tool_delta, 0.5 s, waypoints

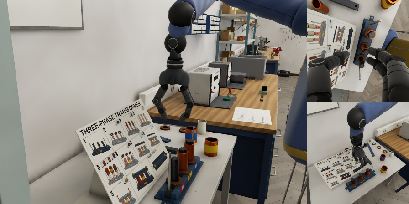R 78 310 976, 0 100 -1, 97 -1 -24, 47, tips 0 -35 176, 15 34 178, -15 35 178. Base. Camera 551, 0 26 97, 100 -1 0

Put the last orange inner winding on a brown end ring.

R599381429500500444501t500499500i500500500m500500500 B500500500
